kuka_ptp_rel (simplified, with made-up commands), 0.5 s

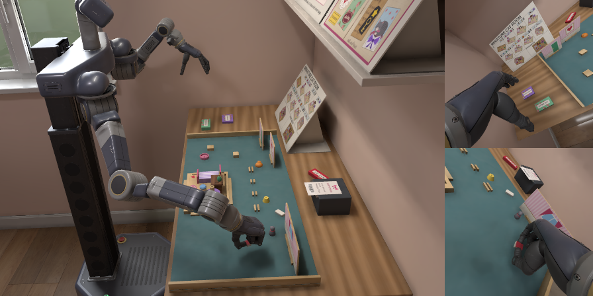R joints 61 60 -44 42 70 -75 -64, 543 -528 839, 0 1 -100, 89 45 0, 4, tips 17 33 106, 18 59 108, 7 44 65, -10 41 58, -22 41 52. L joints 91 77 -49 119 83 -98 19, 367 367 1091, 0 0 -100, -100 0 0, 96, tips 15 12 123, 21 -106 124, 4 -106 125, -13 -107 122, -28 -104 102. Torso joints 560. Base. Camera 479 -1437 1697, 0 87 -49, 100 -2 -4

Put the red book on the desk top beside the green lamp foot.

R: PTP_REL {A1 3.27, A2 -5.16, A3 -4.34, A4 18.34, A5 2.21, A6 -9.37, A7 0.87}
R: GRIP(0.0)
L: PTP_REL {A1 -0.03, A2 -0.03, A3 -0.07, A4 0.01, A5 -0.07, A6 0.03, A7 0.01}
